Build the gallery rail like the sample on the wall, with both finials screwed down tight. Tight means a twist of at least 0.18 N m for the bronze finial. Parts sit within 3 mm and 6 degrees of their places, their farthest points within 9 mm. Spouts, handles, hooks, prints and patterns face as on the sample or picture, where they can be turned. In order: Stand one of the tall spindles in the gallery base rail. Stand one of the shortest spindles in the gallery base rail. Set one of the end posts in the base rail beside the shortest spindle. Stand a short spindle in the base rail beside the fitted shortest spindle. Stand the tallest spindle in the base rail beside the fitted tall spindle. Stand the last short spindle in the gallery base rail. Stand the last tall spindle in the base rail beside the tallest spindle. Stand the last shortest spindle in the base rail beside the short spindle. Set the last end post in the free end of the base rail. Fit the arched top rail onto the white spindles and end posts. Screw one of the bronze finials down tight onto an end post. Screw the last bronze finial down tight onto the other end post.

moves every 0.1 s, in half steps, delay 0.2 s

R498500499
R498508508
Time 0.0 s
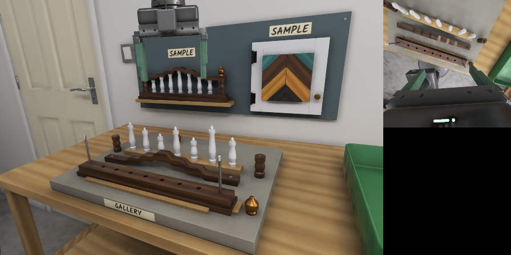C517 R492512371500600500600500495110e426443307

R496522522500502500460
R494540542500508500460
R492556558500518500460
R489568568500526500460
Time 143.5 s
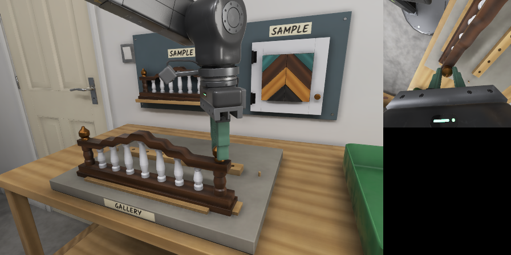C517 R512547352500600500474500597026e439445315

hold
R498498499500500500500
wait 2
R498500499500546500500
R498500499500594500500
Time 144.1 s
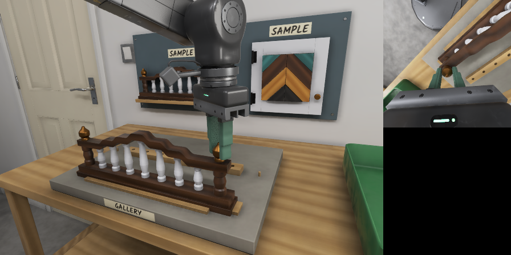C517 R512547352501600500456500590026e438445315

R498500499500610500500
R498500499500610500500
R498500499500612500500
R498500499500612500500
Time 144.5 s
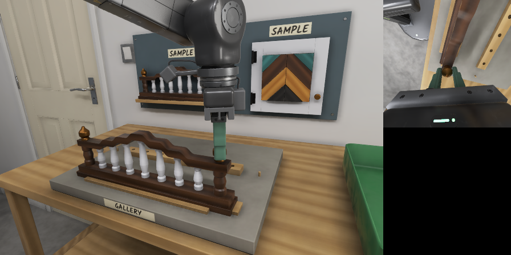C517 R512547352501600500520500598026e439445315

R498500499500610500500
R498500499500610500500
R498500499500612500500
R498500499500612500500
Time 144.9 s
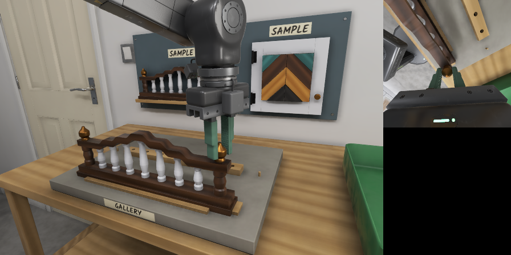C517 R512547352500600499586500551026e439445315

R498500499500612500500
R498500499500612500500
R498500499500612500500
R498500499500612500500
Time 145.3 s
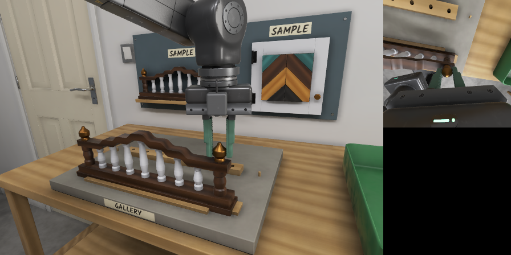C517 R512547352500600499595500470026e439445316

R498500499500610500500
R498500499500610500500
R498500499500612500500
R498500499500612500500
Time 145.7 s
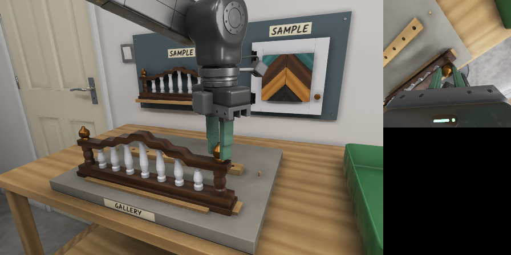C517 R512547352499600500542500409026e439445316

R498500499500612500500
R498500499500612500500
R498500499500612500500
R498500499500610500500
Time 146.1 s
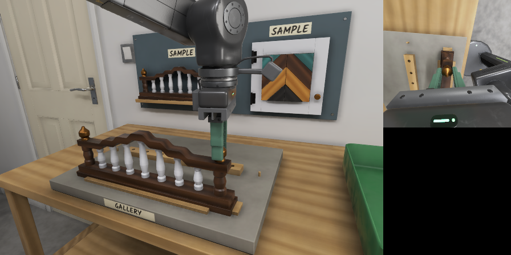C517 R512547352499600500460500408026e439445315

R498500499500610500500
R498500499500612500500
R498500499500612500500
R498500499500612500510
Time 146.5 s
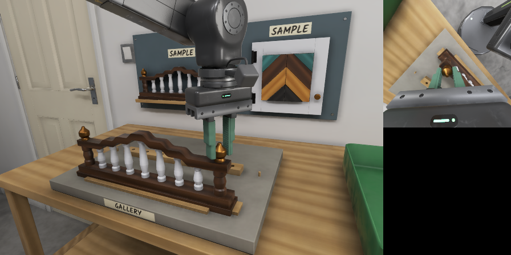C517 R512547352500600501405500468026e439445315

R498500499500612500507
R498500499500604500500
R498500499500564500500
R498500499500522500500
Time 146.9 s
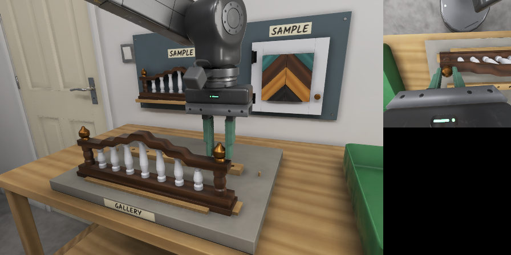C517 R512547352500600501412500548026e439445315

hold
R498498499500500500500
hold
hold
